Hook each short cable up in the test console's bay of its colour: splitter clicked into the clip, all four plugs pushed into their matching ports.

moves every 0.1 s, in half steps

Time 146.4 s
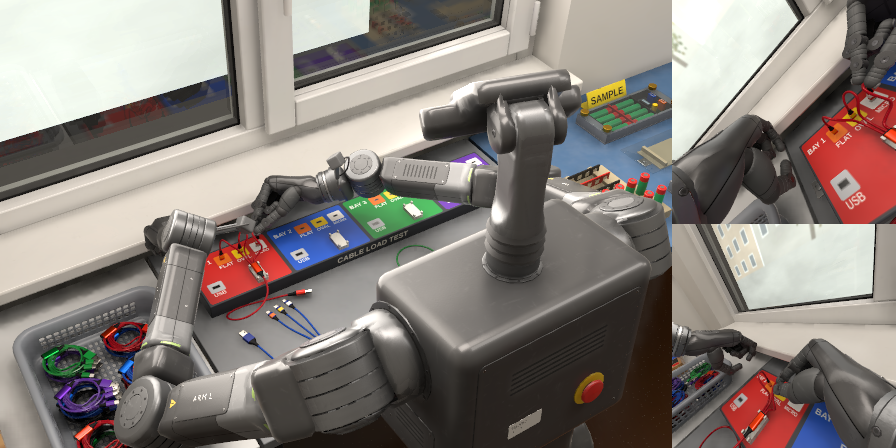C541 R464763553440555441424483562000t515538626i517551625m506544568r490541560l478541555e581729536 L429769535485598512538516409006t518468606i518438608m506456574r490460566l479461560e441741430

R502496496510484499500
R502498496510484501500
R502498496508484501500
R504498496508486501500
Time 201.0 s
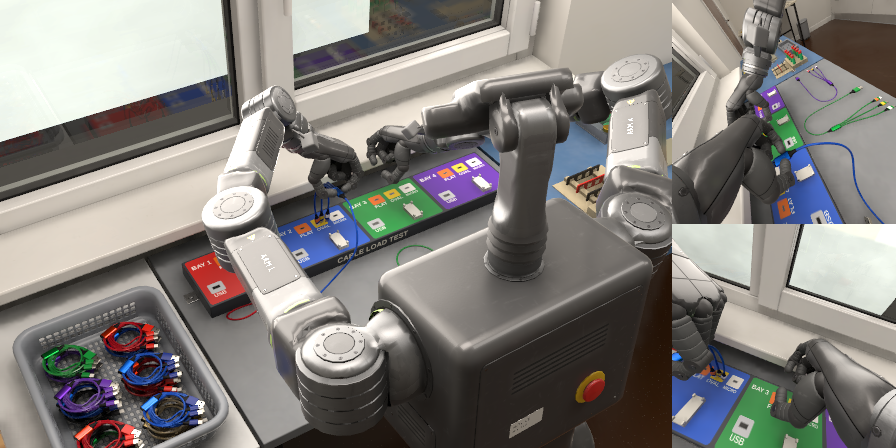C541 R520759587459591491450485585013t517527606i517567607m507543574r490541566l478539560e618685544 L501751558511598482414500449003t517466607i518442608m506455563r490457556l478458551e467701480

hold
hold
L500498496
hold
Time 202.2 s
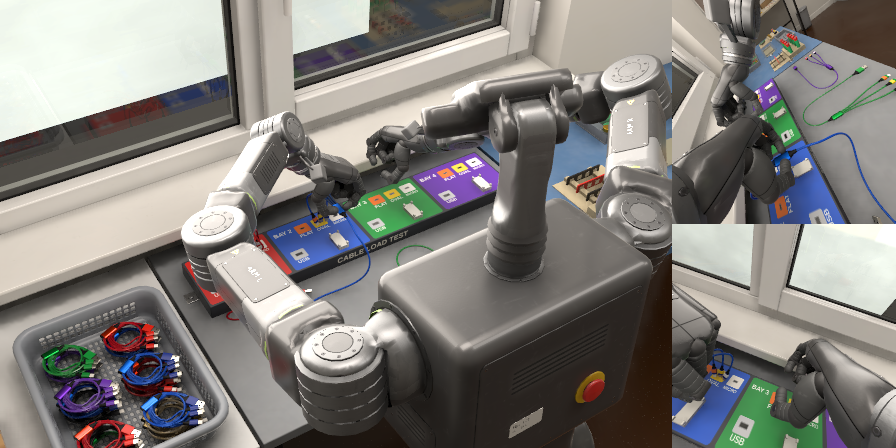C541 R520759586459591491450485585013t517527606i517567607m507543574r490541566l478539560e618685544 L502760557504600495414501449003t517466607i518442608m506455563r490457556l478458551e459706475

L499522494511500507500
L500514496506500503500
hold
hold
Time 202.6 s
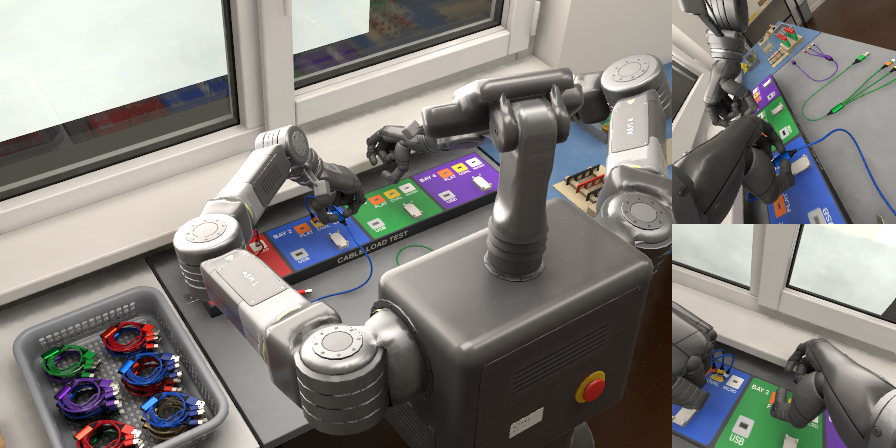C541 R520759587459591491450485585013t517527606i517567607m507543574r490541566l478539560e618685543 L502763557501600500414501449003t517466607i518442608m506455563r490457556l478458551e457708473

hold
hold
hold
hold
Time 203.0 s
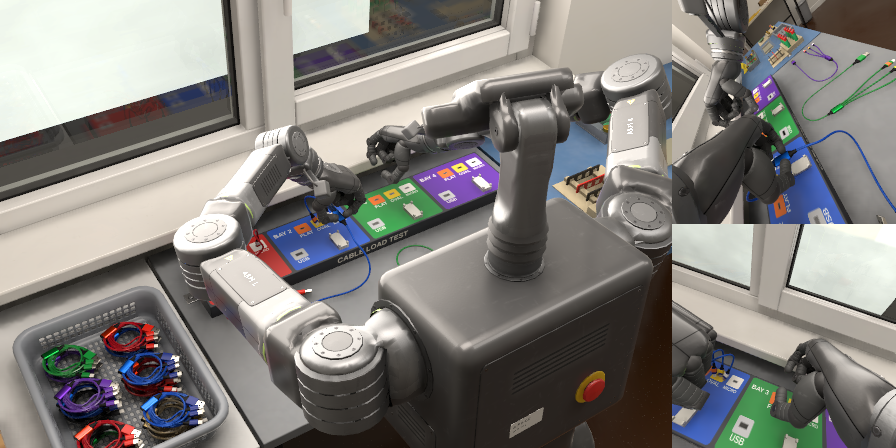C541 R520759587459591491450485585013t517527606i517567607m507543574r490541566l478539560e618685543 L502763557501600500414501449003t517466607i518442608m506455563r490457556l478458551e457708473

hold
hold
hold
hold
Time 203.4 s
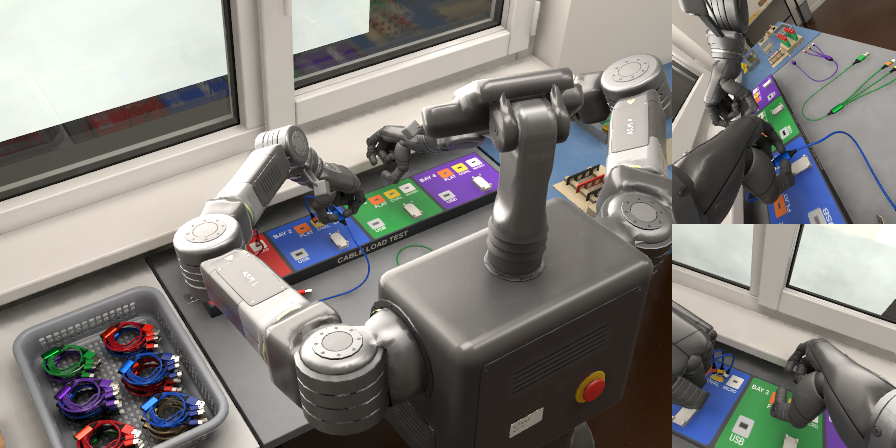C541 R520759587459591491450485585013t517527606i517567607m507543574r490541566l478539560e618685543 L502763557501600500414501449003t517466607i518442608m506455563r490457556l478458551e457708473

Lt502492496
hold
hold
hold
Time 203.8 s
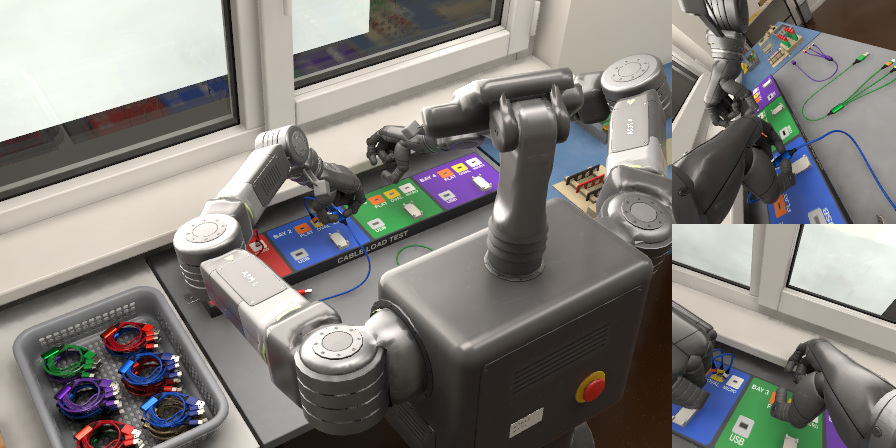C541 R520759587459591491450485585013t517527606i517567607m507543574r490541566l478539560e618685543 L502763557501600500414501449003t518466607i518442608m506455563r490457556l478458551e457708473

hold
hold
hold
hold
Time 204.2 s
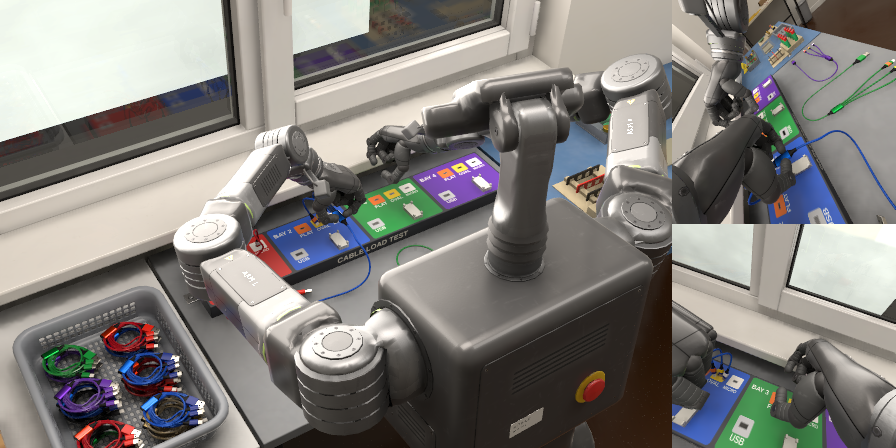C541 R520759587459591491450485585013t517527606i517567607m507543574r490541566l478539560e618685543 L502763557501600500414501449003t518466607i518442608m506455563r490457556l478458551e457708473

hold
hold
hold
L500508496504500502500
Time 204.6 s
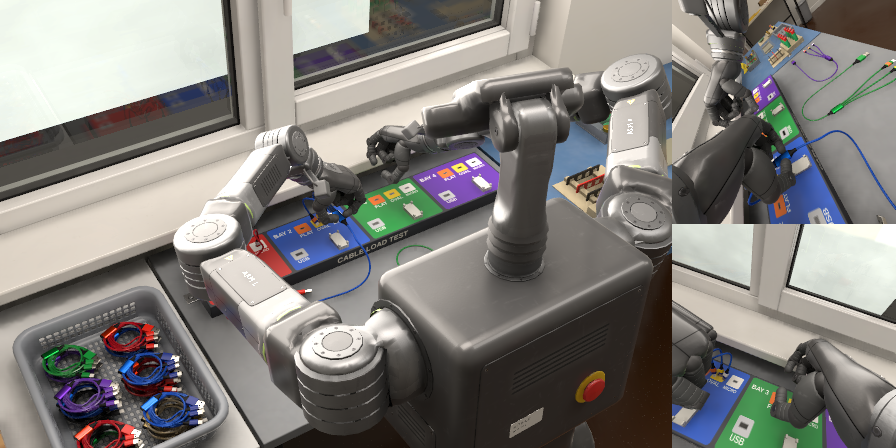C541 R520759587459591491450485585013t517527606i517567607m507543574r490541566l478539560e618685543 L502763557501600500414501449003t519466607i518442608m506455563r490457556l478458551e457708473

L501520494506500503500
L499530494507500505500
L500530496506500503500
L498526498506500503500
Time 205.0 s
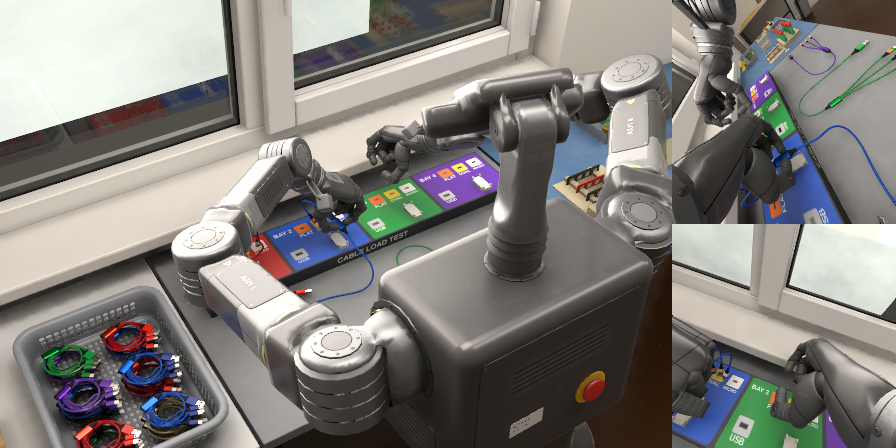C541 R520759586459591491450485585013t517527606i517567607m507543574r490541566l478539560e618685543 L502769557498600505414501449003t519466607i518442608m506455563r490457556l478458551e456710472

L498520498506500503500
L498510498
hold
hold
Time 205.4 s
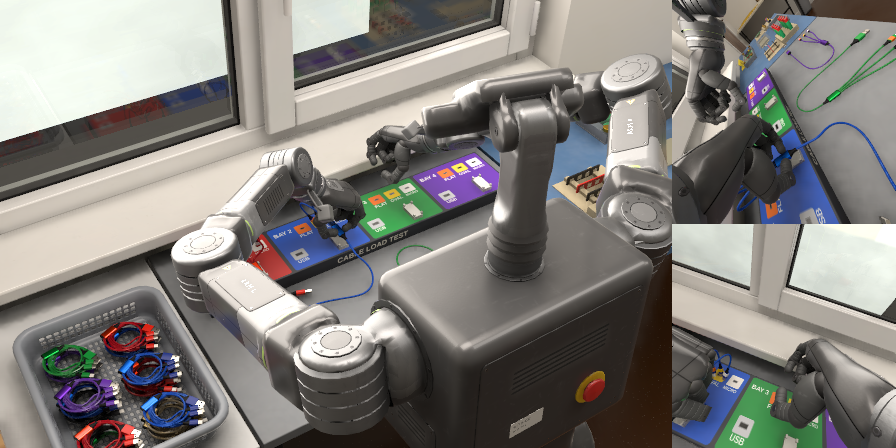C541 R520759587459591491450485585013t517527606i517567607m507543574r490541566l478539560e618685543 L501772557496600507414501449003t519466607i518442608m506455563r490457556l478458551e456712471

Lt500492496
hold
hold
hold
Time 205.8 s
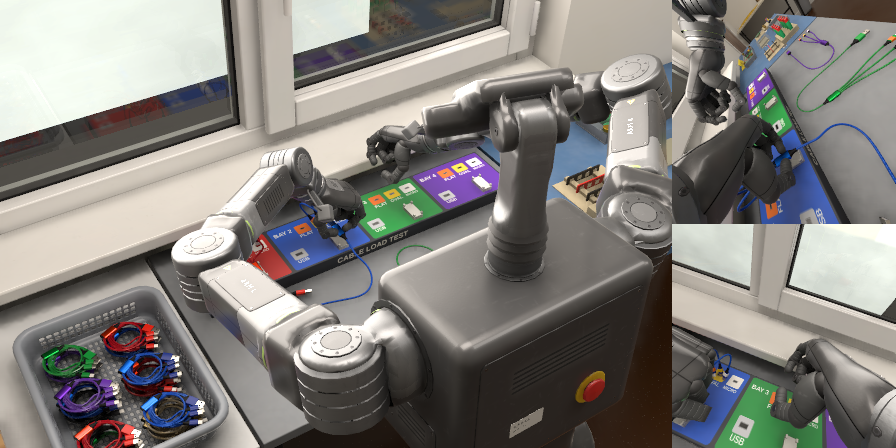C541 R520759587459591491450485585013t517527606i517567607m507543574r490541566l478539560e618685543 L502772557496600507414501449003t518466607i518442608m506455563r490457556l478458551e456712471

hold
hold
hold
hold
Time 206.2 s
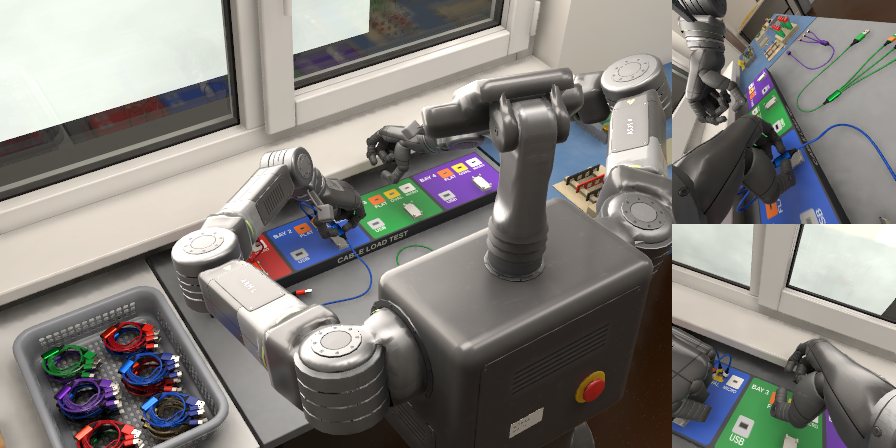C541 R520759587459591491450485585013t517527606i517567607m507543574r490541566l478539560e618685543 L502772557496600507414501449003t518466607i518442608m506455563r490457556l478458551e456712471

hold
hold
hold
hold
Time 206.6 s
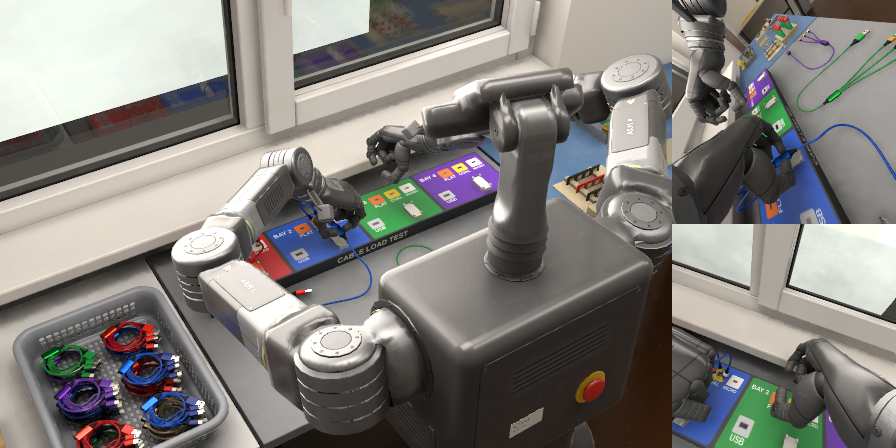C541 R520759587459591491450485585013t517527606i517567607m507543574r490541566l478539560e618685543 L502772557496600507414501449003t518466607i518442608m506455563r490457556l478458551e456712471

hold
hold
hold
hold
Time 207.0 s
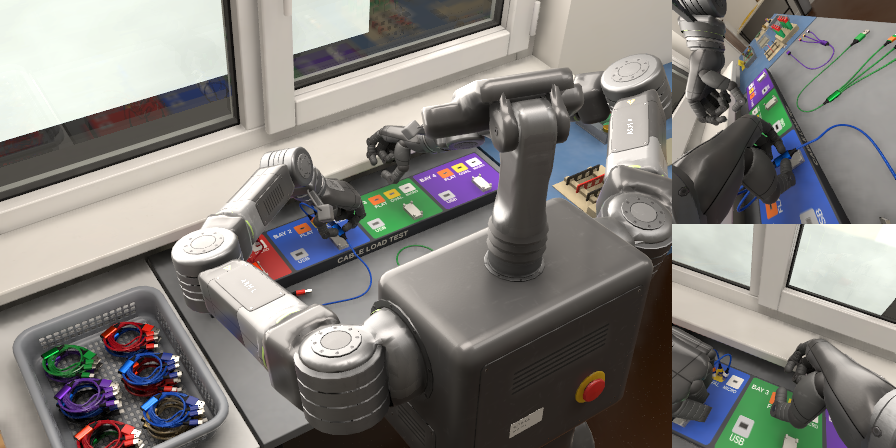C541 R520759587459591491450485585013t517527606i517567607m507543574r490541566l478539560e618685543 L502772557496600507414501449003t518466607i518442608m506455563r490457556l478458551e456712471

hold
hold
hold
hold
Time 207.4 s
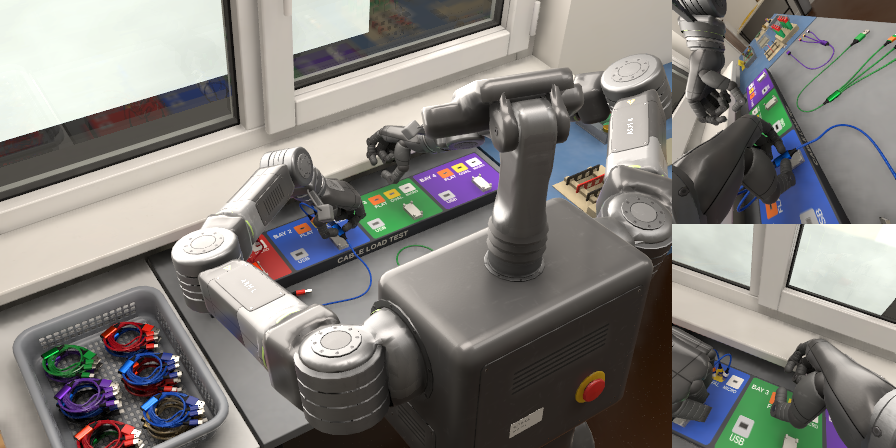C541 R520759587459591491450485585013t517527606i517567607m507543574r490541566l478539560e618685543 L502772557496600507414501449003t518466607i518442608m506455563r490457556l478458551e456712471

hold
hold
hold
L498506500
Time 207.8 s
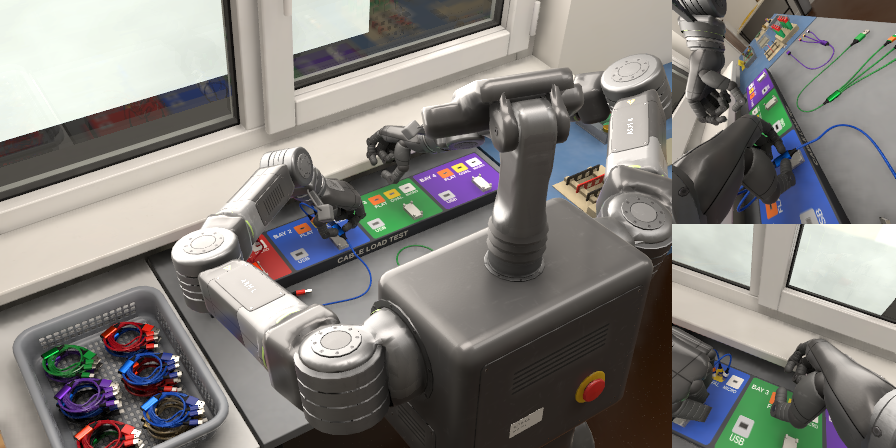C541 R520759587459591491450485585013t517527606i517567607m507543574r490541566l478539560e618685543 L502772557496600507414501449003t518466607i518442608m506455563r490457556l478458551e456712471

L498512502
L496516502500500498500
L496512502498500498500
Lt499492496
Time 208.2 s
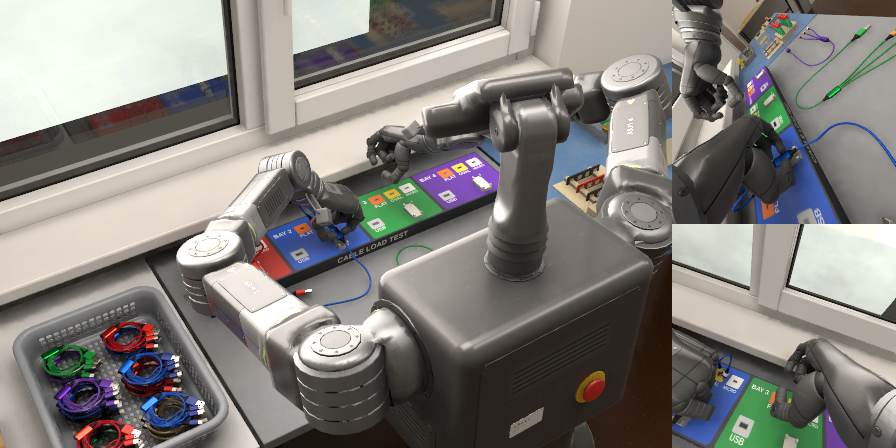C541 R520759587459591491450485585013t517527606i517567607m507543574r490541566l478539560e618685543 L501775558497600506414501449003t518466607i518442608m506455563r490457556l478458551e458714472

L500500498500500500500
hold
hold
hold
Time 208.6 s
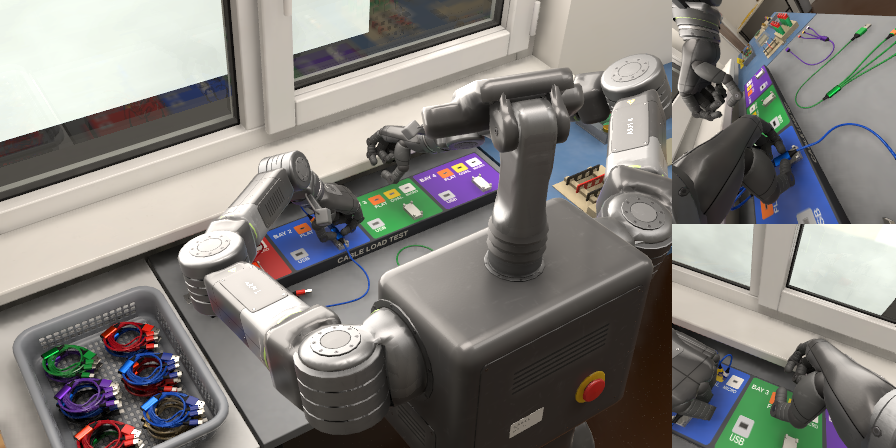C541 R520759586459591491450485585013t517527606i517567607m507543574r490541566l478539560e618685543 L501775558497600506414501449003t517466607i518442608m506455563r490457556l478458551e458714472

hold
hold
hold
hold
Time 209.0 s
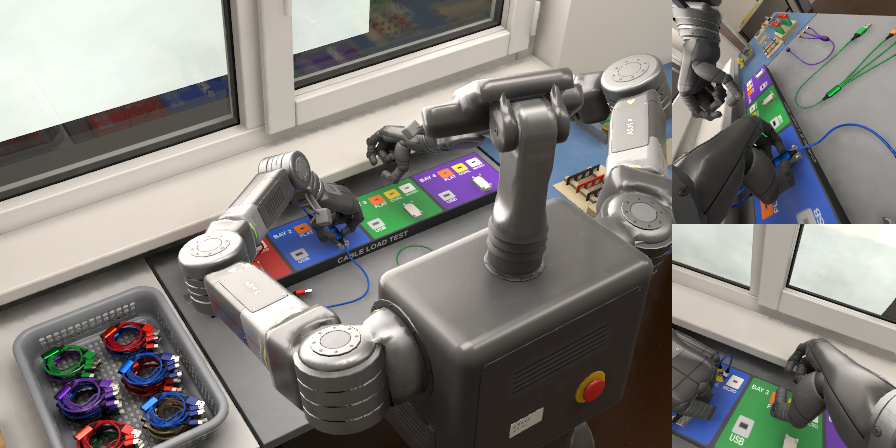C541 R520759587459591491450485585013t517527606i517567607m507543574r490541566l478539560e618685543 L501775558497600506414501449003t517466607i518442608m506455563r490457556l478458551e458714472

L500498498494498497500
L498500500487496493500
L498500500483496492500
L498500500485498491500
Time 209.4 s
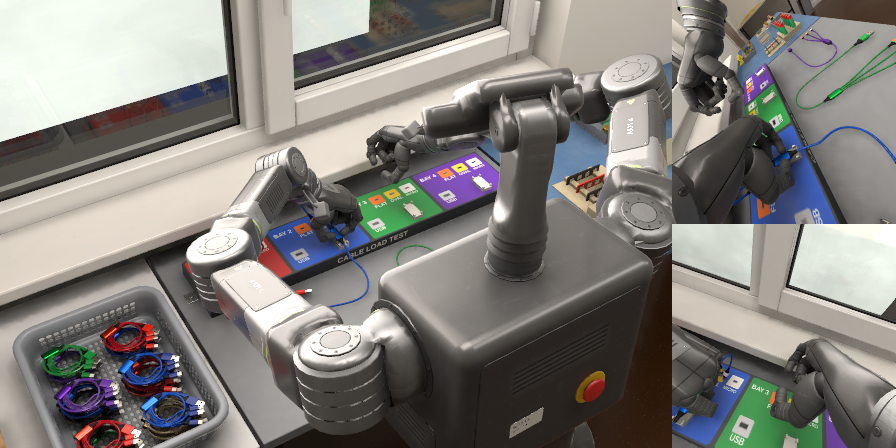C541 R520759587459591491450485585013t517527606i517567607m507543574r490541566l478539560e618685543 L501776558501600499415500447003t517466607i518442608m506455563r490457556l478458551e461714474

L500504498491498495500
L500508496
L498504496
hold
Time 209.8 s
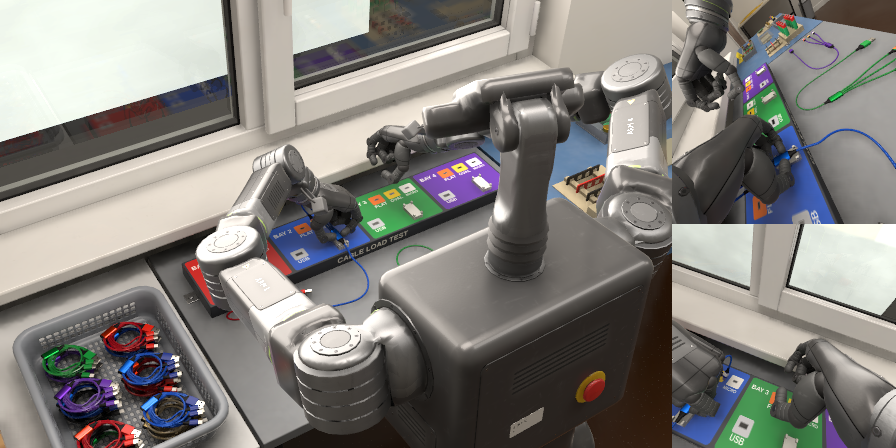C541 R520759586459591491450485585013t517527606i517567607m507543574r490541566l478539560e618685543 L501777558503600495416500446003t517466606i518442608m506455563r490457556l478458551e464715475

hold
L498502496505500491500t501490495i502511493r500500501
L496504496510500483500t502481490i504518487m500500501r500501502l501501501
L495506494509500485500t504473481i506525479r500501501
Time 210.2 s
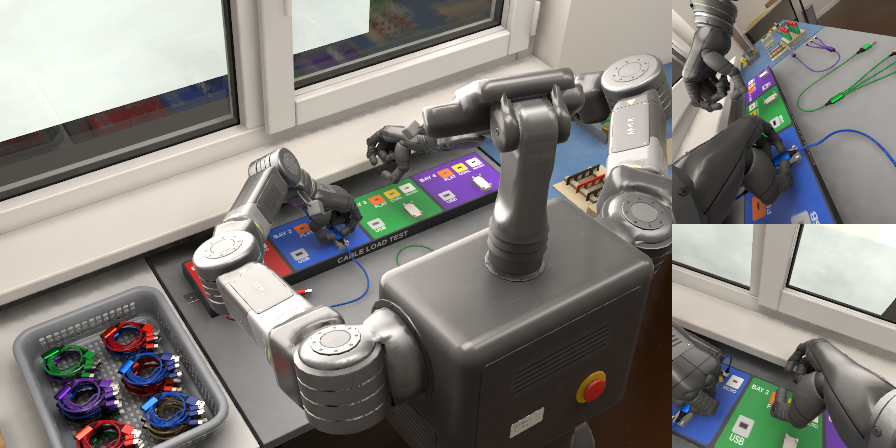C541 R520759586459591491450485585013t517527606i517567607m507543574r490541566l478539560e618685544 L501777558509600498416507446003t517466606i518442608m506455563r490457557l478458551e462717474

L495508494t504472481
L497514494502500502500i506526478m500500499r500499499l500499499e498502498
L497522494e498502496
L495530492502500502500
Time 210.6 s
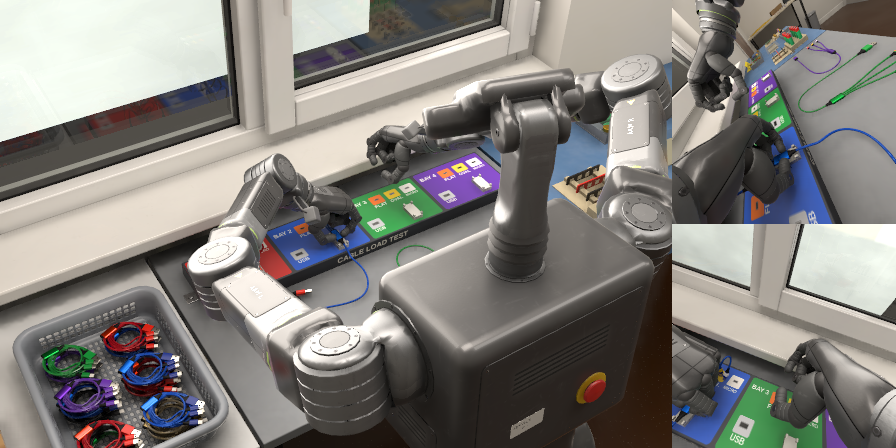C541 R520759586459591491450485585013t517527606i517567607m507543574r490541566l478539560e618685544 L501778558511599501416510447000t517463605i519441608m506455563r490457556l478458551e461718473

L493528493
L495526490t505477487i506527480
Lt505476485i506527481
L495524492
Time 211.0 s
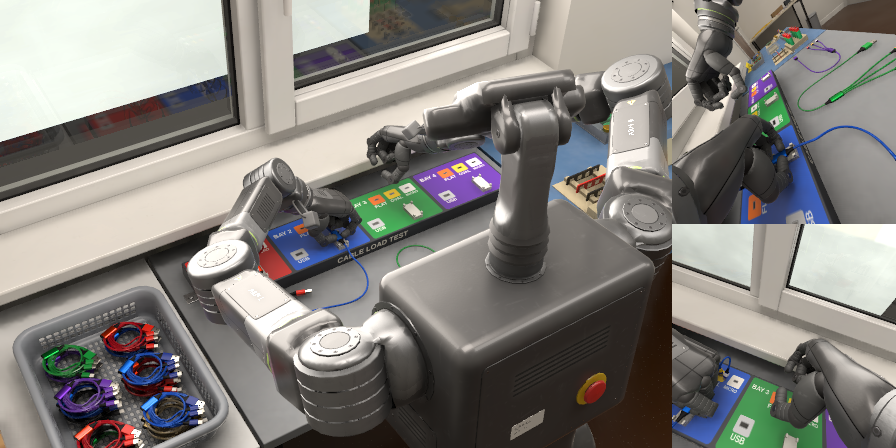C541 R520759586459591491450485585013t517527606i517567607m507543574r490541566l478539560e618685544 L501778558512599502416511447000t517462603i519440606m506455563r490457556l478458551e461719472

hold
hold
L493532491
L493538491
L493540491
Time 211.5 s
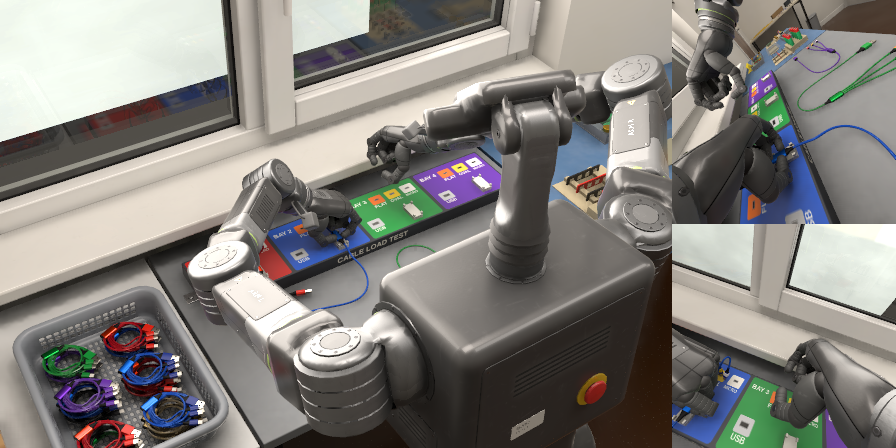C541 R520759586459591491450485585013t517527606i517567607m507543574r490541566l478539560e618685544 L501779558512599503416512447000t517461602i519439605m506455563r490457556l478458551e461719472

hold
hold
L495524492t503483491i504522489
L497510494t501494498i501509498
L500500496t500501500i500501500
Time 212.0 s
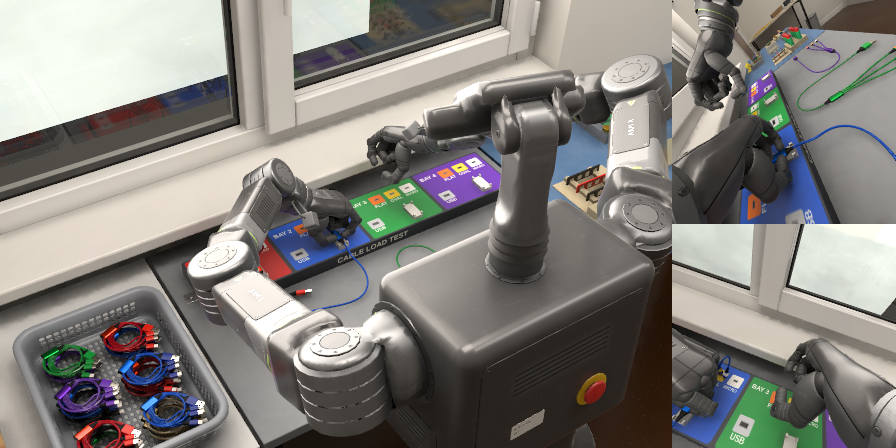C541 R520759586459591491450485585013t517527606i517567607m507543574r490541566l478539560e618685544 L501778558512599502416511447000t517461602i519439606m506455563r490457556l478458551e461719472

L500494498t500501500i500499500
L500492498t500502501i500498500
R500496496500500500500 Lt500502500i500498500
R500496496 L500492496t500503501i500497500
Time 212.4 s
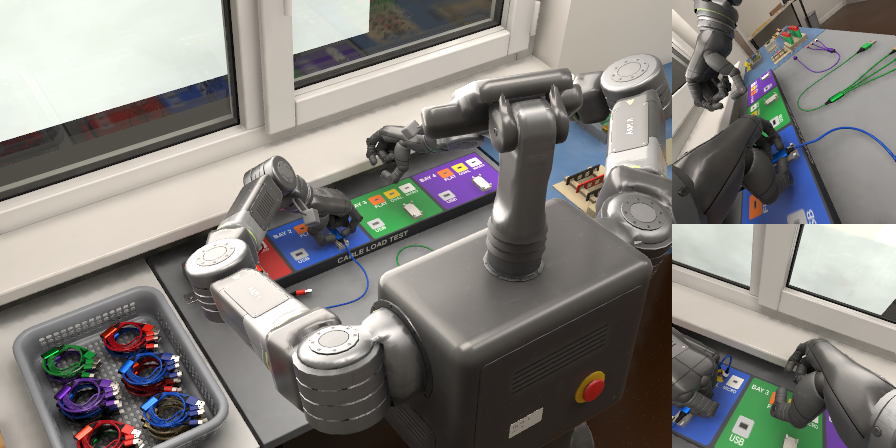C541 R520759587459591491450486585013t517527606i517567607m507543574r490541566l478539560e618685544 L501778558511599501416510447003t516464603i518437606m506455563r490457556l478458551e460718472

R500498496 L500492498
L500484500508502495500t500501499i500499500
L500476502513502493500t500504501i499500501m500501505r500502503l501502502
L498474502515502491500t500505502i499500501m500502507r500501503l500501502
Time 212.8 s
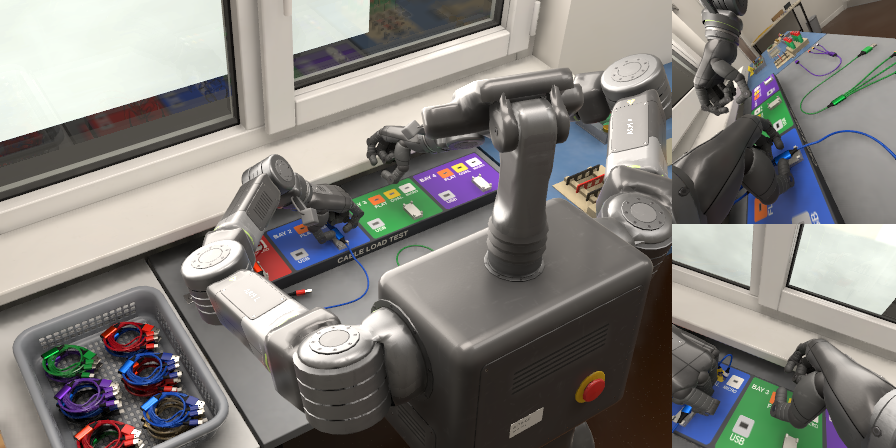C541 R520759586459591491450486585013t517527606i517567607m507543574r490541566l478539560e618685544 L501775559513599506416514448006t516466603i518435606m506456564r490457557l478458551e458718471

L500476502511502493500t501505503m500502508r500502507l501502506
L500486500508502495500i500499501m500500506r500500504l500501503
Lm500499504r500500504l501502503
Lt500501501r500500502l501501503
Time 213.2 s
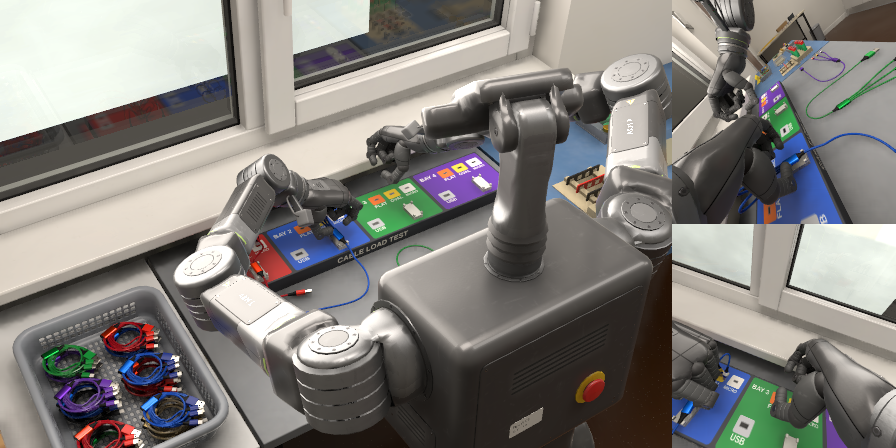C541 R520759586459591491450486585013t517527606i517567607m507543574r490541566l478539560e618685544 L501772559517598511416520450011t517471606i518434607m506457573r490459563l478461556e457719469

Lm500500502r500500502
Lr500500502l500500502
Lr500501501
Lr500501501l500500501
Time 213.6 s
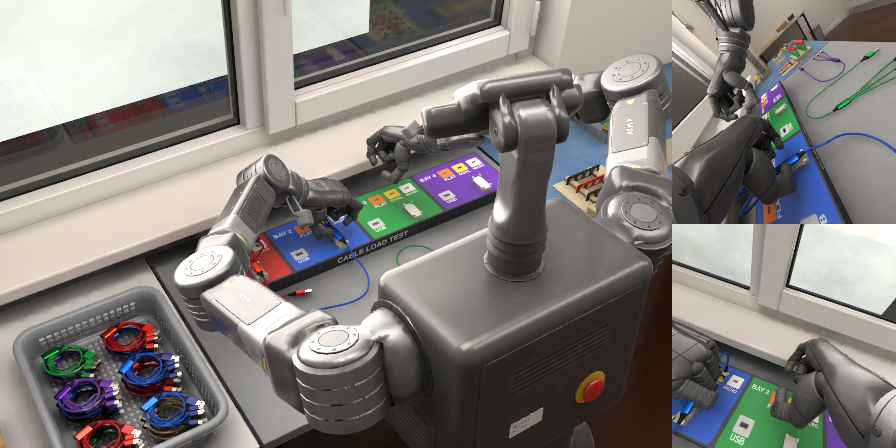C541 R520759586459591491450486585013t517527606i517567607m507543574r490541566l478539560e618685544 L501772559517598511416520450012t517472606i518434608m506457574r490459565l479461559e457719469

Lr500501501
hold
hold
Lt500496500i500504500
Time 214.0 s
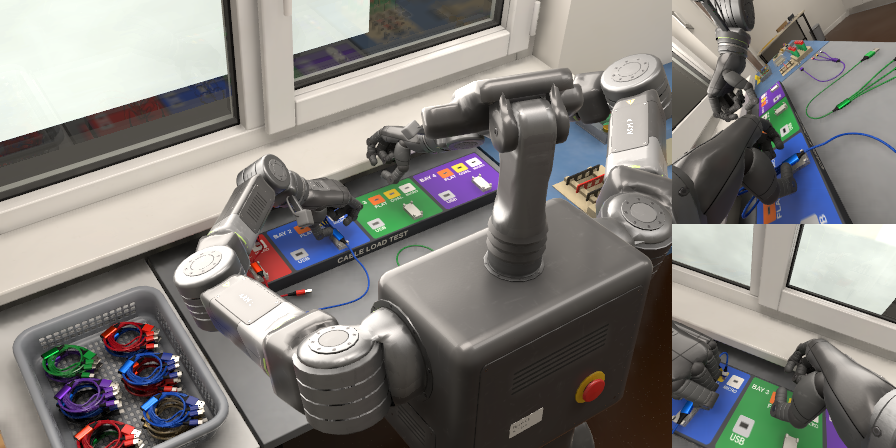C541 R520759586459591491450486585013t517527606i517567607m507543574r490541566l478539560e618685544 L501772559517598511416520450012t517472606i518434608m506457574r490460566l479461559e457719469

L500500498t500495500i500505500
L500502498
Li501505500
Li501505500
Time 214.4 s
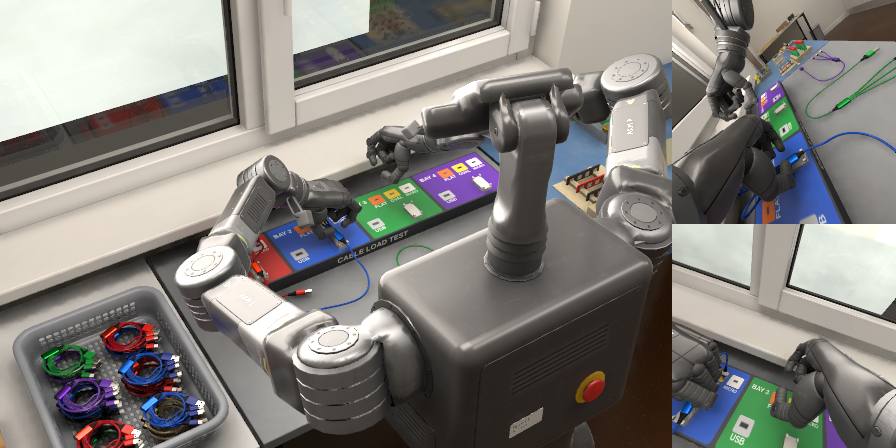C541 R520759586459591491450486585013t517527606i517567607m507543574r490541566l478539560e618685544 L501773559517598511416520450004t517467607i518439608m507457574r490460566l479461560e457720469

Lt501498500i501505500
Lt500497500i500505500
L502500496t500497500i500505500
L503504494t500497500i500505500
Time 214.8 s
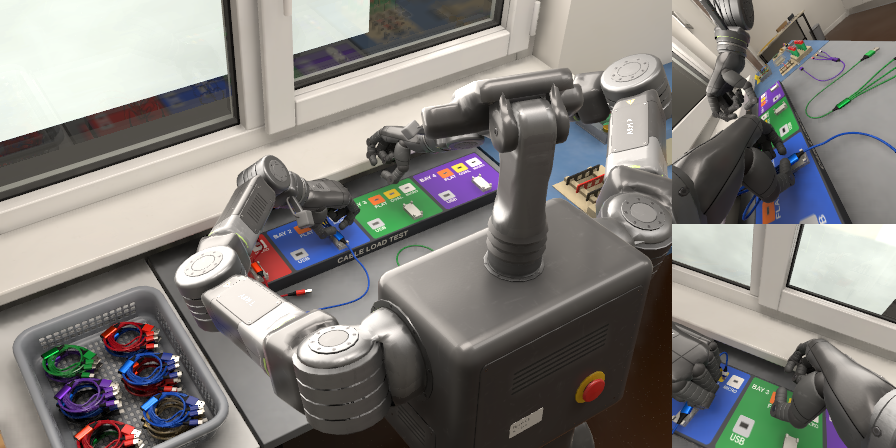C541 R520759586459591491450486585013t517527606i517567607m507543574r490541566l478539560e618685544 L501773559517598511416520450000t517465607i519446608m507457574r490460566l479461560e457720469

L503508494t500497500
L501508494t500497500
L500506496t500496500
L500504496t500496500
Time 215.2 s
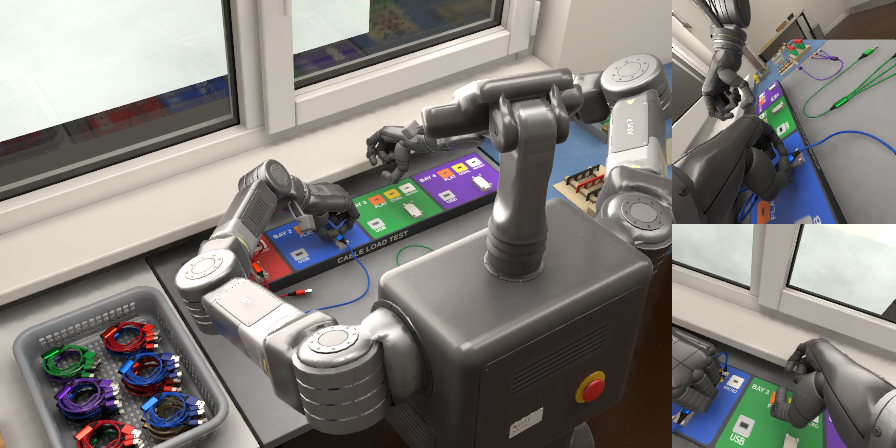C541 R520759586459591491450486585013t517527606i517567607m507543574r490541566l478539560e618685544 L502774559517598511416520450000t517461606i519448608m507457574r490460566l479461560e457721469

L500508496t500496500
L500512496t501494496i502507495m500500499r500500499l500499499
L498518496t503486490i504516488m500500497r500500497l500499498
L500524496t504478483i505524479l501500497
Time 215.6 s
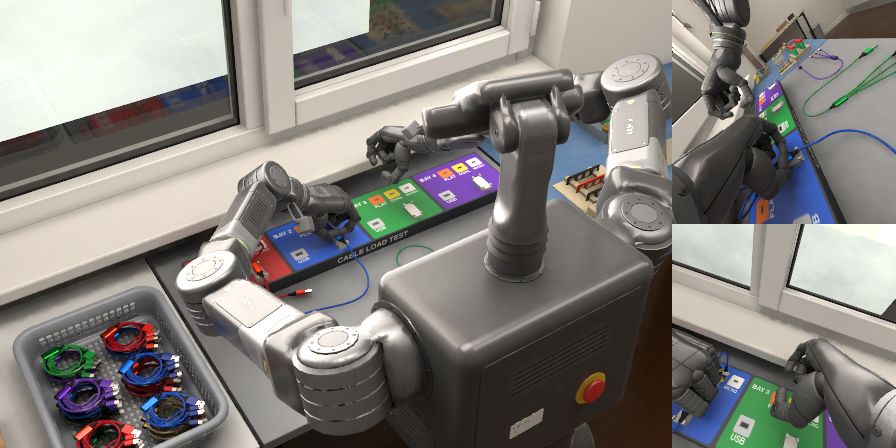C541 R520759586459591491450486585013t517527606i517567607m507543574r490541566l478539560e618685544 L501775559517598512416521450000t517458604i521448607m507457573r490460565l479461559e458721469

L497536492t505476481i504525478m500500497r500500497l501500497
L495550490498500500500t505478483i505523481m500500497r500500497
L493556491t505482487i505520486m500500497r500500497l501499498
L493556493t504486491i504517490m500500497r500500497l500500498
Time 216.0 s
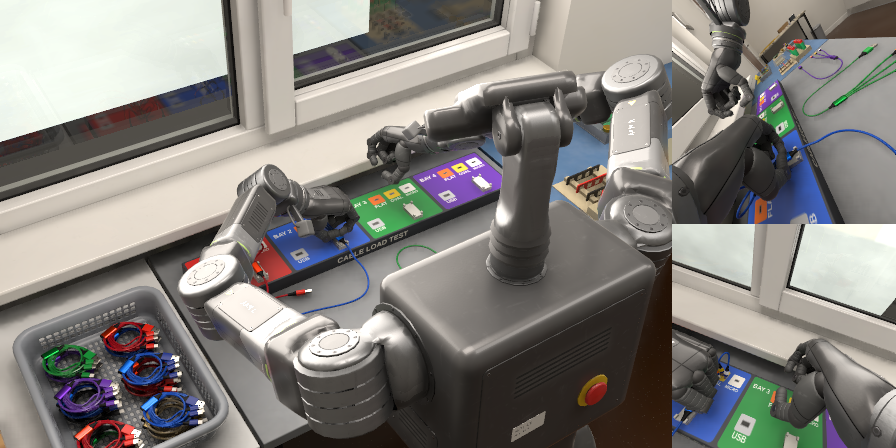C541 R520759586459591491450485585013t517527606i517567607m507543574r490541566l478539560e618685544 L501776558518598513416522450000t516457603i520448605m507457569r490460561l479461555e458722469

Lt505480484i506523483m500500497r500500497l500500498
Lt505478483i506523482m500500497l500500498
Lt505479484i506523483m500500497r500499497l500499498
Li506523484m500500497l500499498
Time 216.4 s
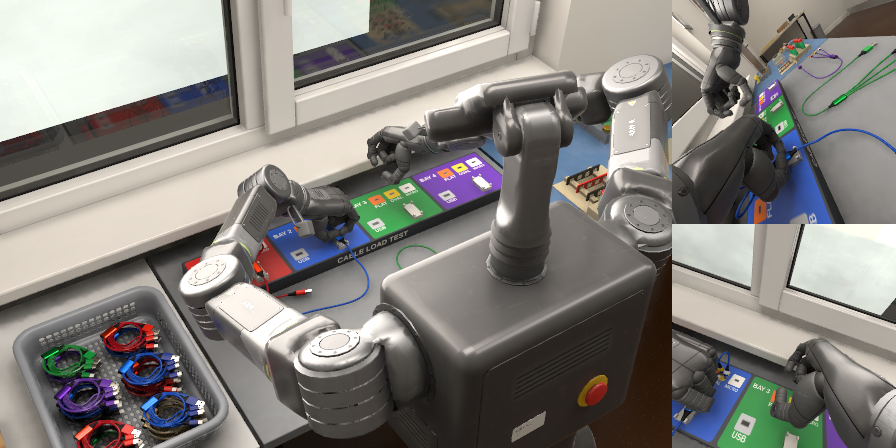C541 R521759586459591491450485585013t517527606i517567607m507543574r490541566l478539560e618685544 L501776558517598513416522450000t516457601i520447604m507457566r490460558l479460553e458722469

L493554491t505480485i506523484
L493558491t505480486m500499498r500499499l500499499e510518497
Li506523485
Lt505481487m500498499r499498499l500499499
